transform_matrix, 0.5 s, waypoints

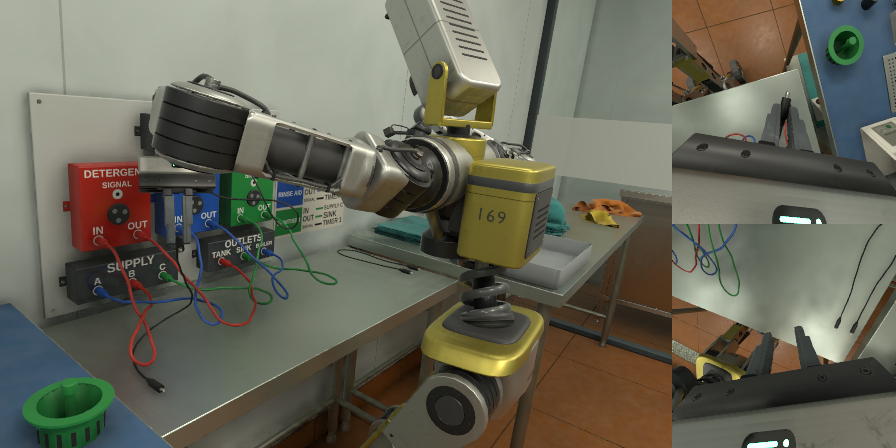R 298 -307 278, 12 34 -93, 41 -87 -26, 30. L 315 394 254, -32 21 -92, 55 83 0, 11. Base. Camera -264 831 460, 54 -81 -24, -82 -57 8
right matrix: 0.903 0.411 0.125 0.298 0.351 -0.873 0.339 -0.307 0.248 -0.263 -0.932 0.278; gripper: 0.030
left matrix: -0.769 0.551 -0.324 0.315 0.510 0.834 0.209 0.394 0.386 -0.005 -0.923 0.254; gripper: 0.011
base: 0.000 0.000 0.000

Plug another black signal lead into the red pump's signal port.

right matrix: 0.902 0.412 0.130 0.298 0.349 -0.873 0.340 -0.306 0.254 -0.262 -0.931 0.278
left matrix: -0.097 0.995 -0.005 0.382 0.993 0.097 0.063 0.405 0.063 0.001 -0.998 0.271; gripper: 0.000
